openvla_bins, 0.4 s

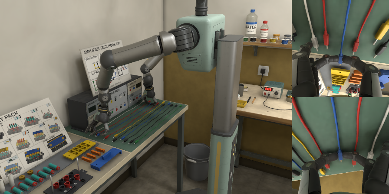R 37 59 2111, 10 81 58, -83 -25 50, 9, tips 0 -14 128, 23 102 129, 0 13 131, -23 100 131. L -280 227 1632, -17 97 19, 86 24 -45, 6, tips 0 13 129, 23 -78 145, 0 -11 130, -23 -81 144. Base. Camera 815, -3 -93 -36

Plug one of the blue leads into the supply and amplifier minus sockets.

128 128 128 128 128 128 0 128 130 126 128 124 131 128 123 125 128 125 130 128 128 128 128 128 128 0 128 128 128 128 128 128 128 128 128 128 128 128 128 128 128
